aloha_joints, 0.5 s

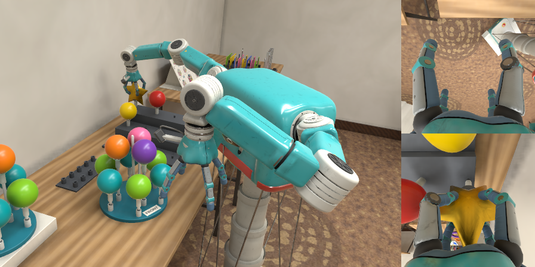R joints 27 100 -57 46 -74 76 -131, 209 -850 953, -19 -16 -97, -5 -98 17, 51, tips 0 -32 123, 33 0 123, 0 32 123, -33 0 123. L joints 79 70 -42 99 -79 116 -40, 439 331 1154, 0 0 -100, 0 -100 0, 126, tips 0 73 123, 73 0 123, 0 -73 123, -73 0 123. Torso joints 458. Base. Camera 753 918 1602, -43 -79 -43, -89 44 7
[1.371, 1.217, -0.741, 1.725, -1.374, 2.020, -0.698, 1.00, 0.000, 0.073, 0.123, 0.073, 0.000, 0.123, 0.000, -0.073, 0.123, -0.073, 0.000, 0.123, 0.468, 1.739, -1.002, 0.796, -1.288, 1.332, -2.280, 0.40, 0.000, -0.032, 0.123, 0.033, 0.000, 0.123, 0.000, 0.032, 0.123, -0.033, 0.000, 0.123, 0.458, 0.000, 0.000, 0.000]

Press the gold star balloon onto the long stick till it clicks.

[1.372, 1.216, -0.742, 1.723, -1.375, 2.020, -0.698, 1.00, 0.000, 0.073, 0.123, 0.073, 0.000, 0.123, 0.000, -0.073, 0.123, -0.073, 0.000, 0.123, 0.708, 1.782, -0.920, 0.809, -1.485, 1.614, -2.127, 0.29, 0.000, -0.019, 0.119, 0.014, 0.000, 0.116, 0.000, 0.012, 0.117, -0.014, 0.000, 0.116, 0.458, 0.000, 0.000, 0.000]
